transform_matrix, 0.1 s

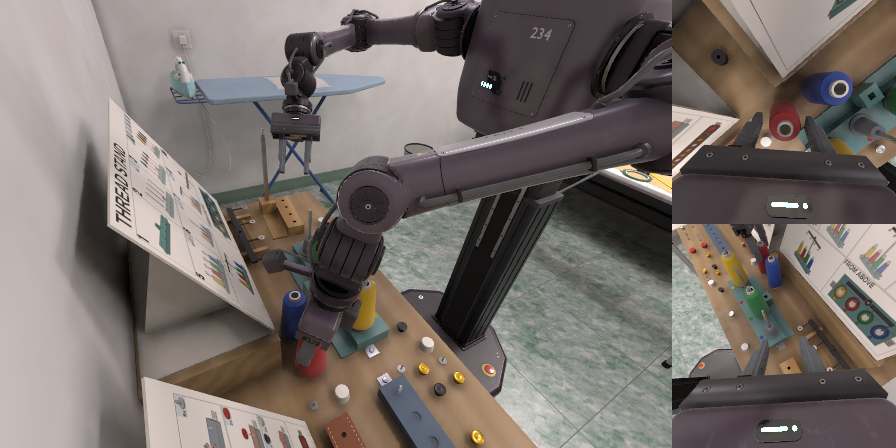R 513 -189 196, 31 59 -74, 89 -46 0, 43. L 629 160 84, 15 -14 -98, -70 -71 0, 60. Base. Camera 766 429 539, -42 -69 -60, -88 48 7
right matrix: 0.339 0.889 0.307 0.513 0.663 -0.457 0.593 -0.189 0.668 0.002 -0.744 0.196; gripper: 0.043
left matrix: 0.697 -0.701 0.150 0.629 -0.686 -0.713 -0.144 0.160 0.208 -0.002 -0.978 0.084; gripper: 0.060
base: 0.000 0.000 0.000

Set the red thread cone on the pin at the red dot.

right matrix: 0.339 0.889 0.307 0.513 0.662 -0.457 0.593 -0.189 0.668 0.002 -0.744 0.196
left matrix: 0.697 -0.701 0.150 0.629 -0.686 -0.713 -0.144 0.160 0.208 -0.003 -0.978 0.083; gripper: 0.054
